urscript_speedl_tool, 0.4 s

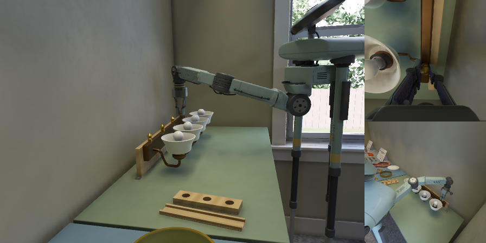R -24 299 1658, -1 100 0, -98 -1 22, 17. Base. Camera 454, -1 21 98, 100 5 0

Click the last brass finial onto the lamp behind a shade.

speedl(in_tool([0.001, 0.000, 0.028, 0.00, 0.00, 0.00]), a=5)
rq_move(230)
set_base([0.000, 0.000, 0.000])
